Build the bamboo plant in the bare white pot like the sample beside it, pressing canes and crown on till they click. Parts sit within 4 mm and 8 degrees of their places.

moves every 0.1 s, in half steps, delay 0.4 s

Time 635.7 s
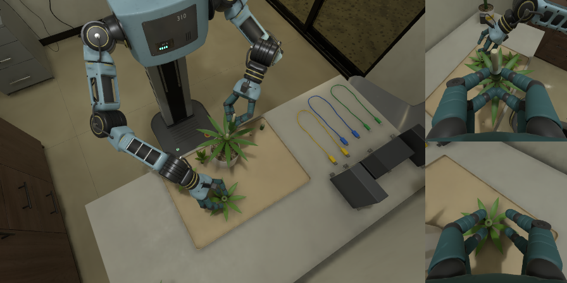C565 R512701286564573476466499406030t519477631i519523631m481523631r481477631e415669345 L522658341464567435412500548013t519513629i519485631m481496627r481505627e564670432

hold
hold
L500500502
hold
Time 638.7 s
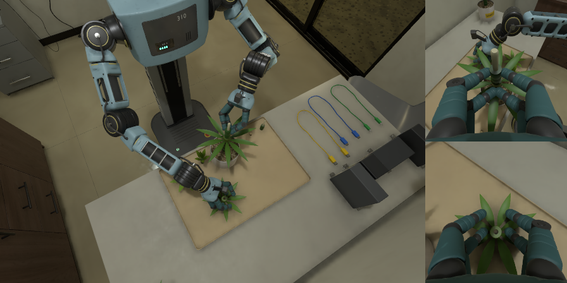C565 R519714287564574478468500405030t519477631i519523631m481523631r481477631e424670347 L520667339466566434412503548013t519513629i519485630m481496627r481505627e562673434

L498502502
L498506502
L498512500i499546459
L498516500
L496520497
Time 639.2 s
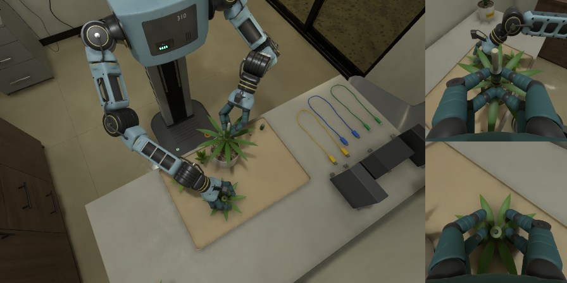C565 R519714287564574478468500405030t519477631i519523631m481523631r481477631e424670347 L520667339466566434412503548013t519514629i519485630m481496627r481505627e562673434

L496522497
L496520497t499468480i500546463
L498512498
L500504500
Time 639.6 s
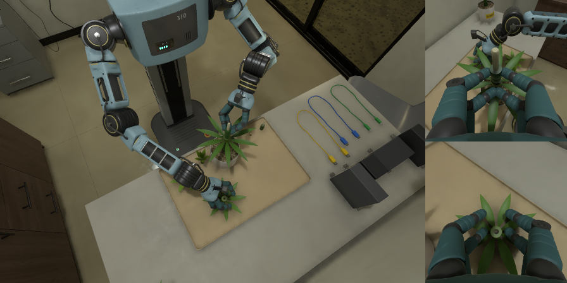C565 R519714288564574478468500405030t519477631i519523631m481523631r481477631e424670347 L520667339466566433412503548012t519514629i519485630m481496627r481505627e562674435

hold
hold
hold
hold
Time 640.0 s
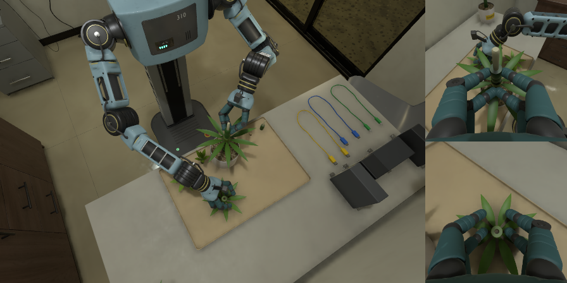C565 R519714288564574478468500405030t519477631i519523631m481523631r481477631e425670347 L520667339466565432412503548012t519514629i519485630m481496627r481505627e562674435

L498510500
L498514498
L496520497
L496524497
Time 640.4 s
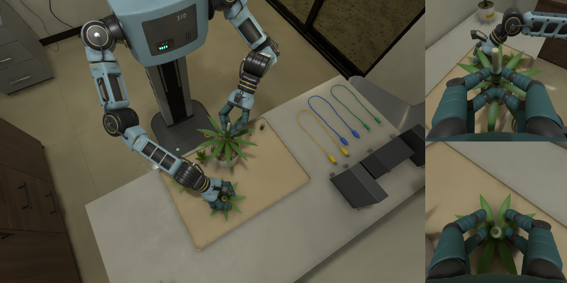C565 R519714287564574478468500405030t519477631i519523631m481523631r481477631e424670347 L520667339466566433412503548012t519514629i519485630m481496627r481505627e562673435

L498526498
L498524498
L498512498
L500504500e496500489
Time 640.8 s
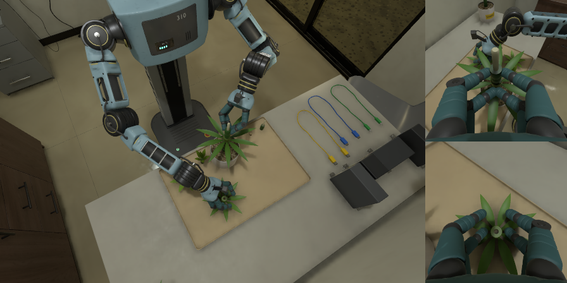C565 R519714288564574478468500405030t519477631i519523631m481523631r481477631e424670347 L520667339466565432412503548012t519514629i519485630m481496627r481505627e562674435

L500502500e496500489
hold
hold
L498504502502500498500
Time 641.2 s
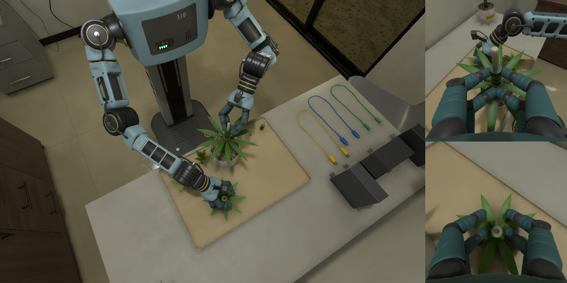C565 R519714288564574478468500405030t519477631i519523631m481523631r481477631e425670347 L520667339466565432412503548012t519514629i519485630m481496627r481505627e562674436

hold
R500500502
L500500502
L500496502
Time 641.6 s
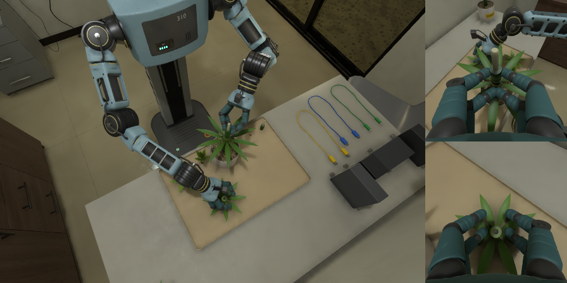C565 R519714287564574478468500405030t519477631i519523631m481523631r481477631e424670347 L520667339466566433412503548012t519514629i519485630m481496627r481505627e562674435

L500494502
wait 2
Rt500505500i500495500m500495500r500505500 L500498502t500475486i500538474m500528478r500472478
R498500502 Lt500491496i500515494m500511494r500489494
Rt500506500i500495500m500495500r500505500 Lt500501500i500499500m500499500r500501500
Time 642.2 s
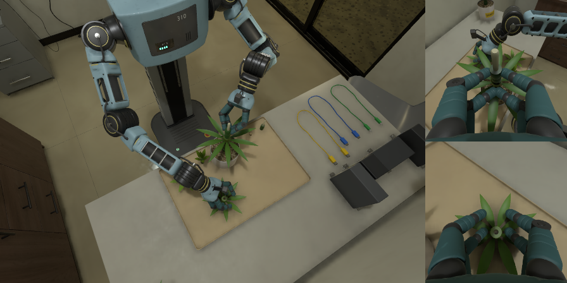C565 R519714287564574478468500405030t519477631i519523631m481523631r481477631e424670347 L520667339466567434412502548012t518514629i519485630m481496627r481505627e562673434

Rt500502499i500497499m500497499r500503499 Lt500503500i500497500m500497500r500503500
R500500502t500505498i500492498m500492498r500508498 Lt500504500i500495500m500496500r500504500
R500496502t500502499i500497499m500497499r500503499 L499498504t500508501i500493500m500488502r500511502
R500480502t500505499i500494498m500493498r500507498 L504488511t500508501m500487503r500513503
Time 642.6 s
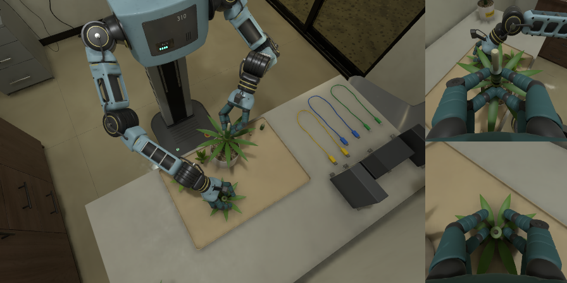C565 R519714287564574478468500405021t519482631i519519631m481519631r481481631e424670347 L520667339466567434412503548015t518515630i519484631m481494627r481506627e562673434

R500458498t500506498i500491497m500489496r500511496 L511478522t500504501i500497500m500488503r500512503
R502426484t500506498i500491497m500488496r500512496 L530470539502492500500r500508502
R507400469t500495502i500505502m500501501r500500501 L550470556506484501500m500496501
R513382457m500501501e538442474 L572478572510474500500m500497501e530490555
